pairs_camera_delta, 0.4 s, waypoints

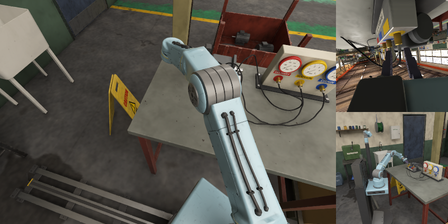R 165 -201 737, 77 20 61, -23 -80 55, 24. Base. Camera 617, 0 -56 -83

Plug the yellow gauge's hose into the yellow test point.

position x=-51 y=-16 z=-84 rotation rx=+0.0 ry=-0.1 rz=+0.0 grip=+40 | base forward=+0 left=+0 turn_left=+0.0
